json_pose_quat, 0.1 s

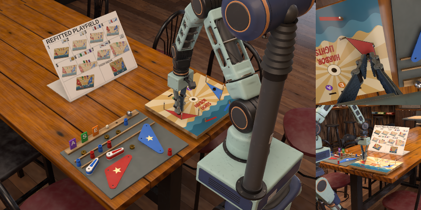R 453 -159 63, 0 0 -100, -1 100 0, 11. Base. Camera -446 907 1154, 55 -57 -61, -72 -69 0
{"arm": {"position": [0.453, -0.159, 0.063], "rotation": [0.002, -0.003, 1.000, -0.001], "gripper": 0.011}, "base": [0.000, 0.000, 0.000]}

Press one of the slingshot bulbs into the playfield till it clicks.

{"arm": {"position": [0.453, -0.159, 0.062], "rotation": [-0.001, -0.003, 1.000, 0.002], "gripper": 0.027}}
